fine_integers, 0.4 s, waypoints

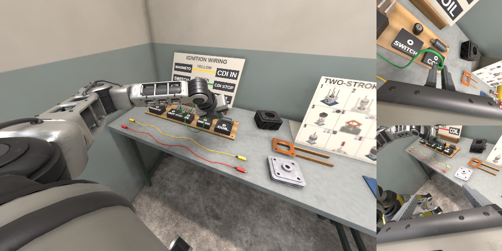R 265 -235 311, 34 69 -64, 88 -48 -5, 110. L 552 191 128, 65 -17 -74, 32 -82 47, 12. Base. Head 35 40. Camera 110 48 446, 63 44 -64, 57 -82 0
26506,-23477,31094,-21509,-12424,-9617,11000,55214,19054,12818,25499,6779,8965,1182,0,0,0,6055,7000

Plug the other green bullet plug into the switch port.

26514,-23484,31108,-21507,-12418,-9618,11000,56525,25308,11789,29542,2297,11076,0,-8,0,1,6055,7001
